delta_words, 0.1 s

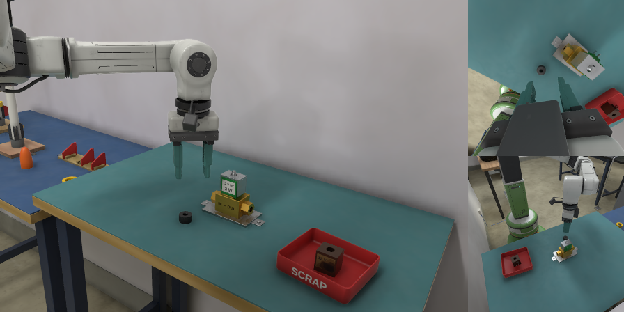R -69 344 791, 0 100 1, 98 0 22, 48. Camera 460, 2 36 93, 100 -5 0

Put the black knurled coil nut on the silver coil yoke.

R left 14 down 43 near 6 ccw 3
